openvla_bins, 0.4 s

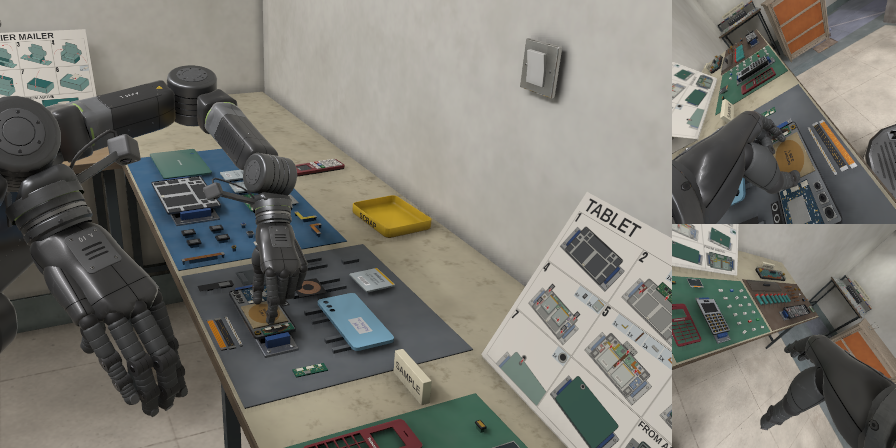R -192 130 650, -3 91 42, 81 26 -52, 96, tips 15 -12 123, 21 106 124, 4 106 125, -13 107 122, -28 104 102. L -119 137 1157, -18 92 34, -40 -39 83, 33, tips 15 -14 125, 15 -80 126, 6 -44 70, -10 -40 62, -21 -39 56. Base. Camera 647, 2 -91 -42

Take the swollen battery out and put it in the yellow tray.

129 128 128 128 128 128 255 128 128 128 128 128 128 128 128 128 128 128 128 128 128 128 128 124 127 128 128 128 48 128 128 128 128 128 128 128 128 126 128 128 126 128 128 127 128 128 128
